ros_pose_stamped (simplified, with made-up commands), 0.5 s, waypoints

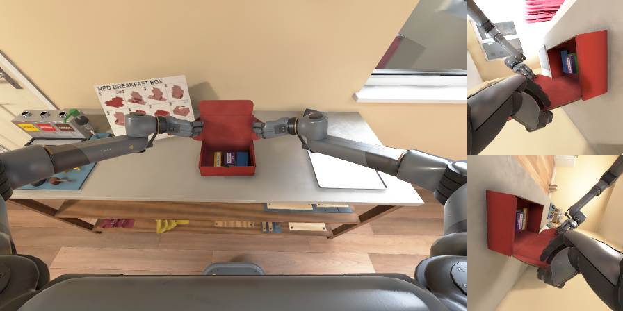R 654 -123 182, 80 31 -51, -36 93 0, 15, tips 18 33 122, 25 62 123, 6 67 124, -15 69 121. L 659 166 184, 80 -33 -50, 39 92 1, 11, tips 18 -35 121, 25 -60 123, 6 -65 123, -15 -69 121. Base. Head 0 52. Camera 126 -1 668, 62 0 -79, 0 -100 0
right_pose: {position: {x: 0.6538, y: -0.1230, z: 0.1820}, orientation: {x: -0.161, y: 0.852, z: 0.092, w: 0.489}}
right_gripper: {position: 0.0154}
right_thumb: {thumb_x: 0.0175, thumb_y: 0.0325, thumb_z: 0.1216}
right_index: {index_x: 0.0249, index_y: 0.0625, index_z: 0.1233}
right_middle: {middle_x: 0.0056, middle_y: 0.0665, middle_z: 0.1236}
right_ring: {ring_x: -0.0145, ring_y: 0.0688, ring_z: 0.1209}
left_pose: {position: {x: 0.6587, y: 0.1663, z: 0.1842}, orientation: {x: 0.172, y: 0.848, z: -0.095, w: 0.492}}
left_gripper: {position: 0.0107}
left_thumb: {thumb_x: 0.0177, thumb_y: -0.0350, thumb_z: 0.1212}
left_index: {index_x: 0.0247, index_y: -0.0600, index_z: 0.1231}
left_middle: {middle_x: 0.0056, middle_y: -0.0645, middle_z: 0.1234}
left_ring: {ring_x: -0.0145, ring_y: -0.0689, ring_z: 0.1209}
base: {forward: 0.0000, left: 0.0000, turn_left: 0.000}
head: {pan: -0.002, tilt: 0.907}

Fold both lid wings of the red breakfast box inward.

right_pose: {position: {x: 0.6341, y: -0.0885, z: 0.1788}, orientation: {x: -0.003, y: 0.867, z: -0.001, w: 0.499}}
right_gripper: {position: 0.0004}
right_thumb: {thumb_x: 0.0179, thumb_y: 0.0409, thumb_z: 0.1204}
right_index: {index_x: 0.0248, index_y: 0.0581, index_z: 0.1228}
right_middle: {middle_x: 0.0056, middle_y: 0.0625, middle_z: 0.1235}
right_ring: {ring_x: -0.0146, ring_y: 0.0669, ring_z: 0.1203}
left_pose: {position: {x: 0.6385, y: 0.1328, z: 0.1803}, orientation: {x: 0.014, y: 0.866, z: -0.007, w: 0.501}}
left_gripper: {position: 0.0000}
left_thumb: {thumb_x: 0.0180, thumb_y: -0.0411, thumb_z: 0.1204}
left_index: {index_x: 0.0247, index_y: -0.0565, index_z: 0.1231}
left_middle: {middle_x: 0.0056, middle_y: -0.0608, middle_z: 0.1234}
left_ring: {ring_x: -0.0144, ring_y: -0.0658, ring_z: 0.1208}
